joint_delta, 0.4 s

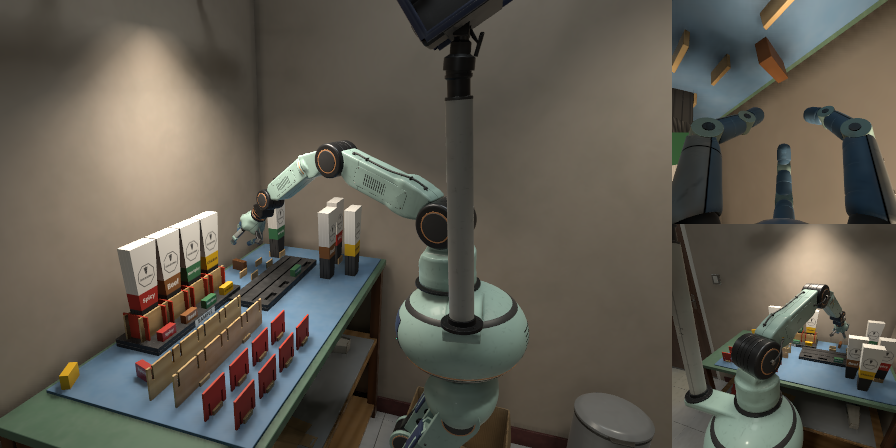R joints 21 60 60 6 11 -44, 759 -300 138, 64 -25 -73, 75 39 53, 52, tips 0 -34 147, 29 17 147, -29 17 147. Torso joints 303. Base. Camera -99 1122 693, 31 -91 -29, -95 -32 1

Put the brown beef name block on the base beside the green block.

R493512496368488294500t500500500i500500500m500500500 B500500500
